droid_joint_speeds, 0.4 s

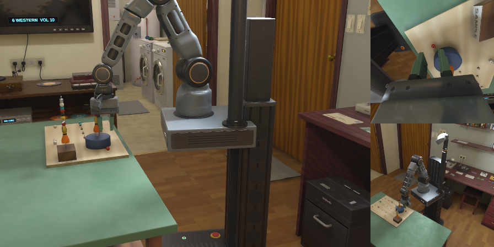R joints -12 19 131 9 30 93, 389 87 106, -1 8 -100, 100 1 -1, 27. Torso joints 519. Base. Camera 289 1415 516, -13 -95 -29, -99 14 0

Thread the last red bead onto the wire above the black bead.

[-0.10, 0.28, -0.03, -0.32, -0.25, 0.42, 0.71, 0.000, 0.000, 0.000, 0.000]
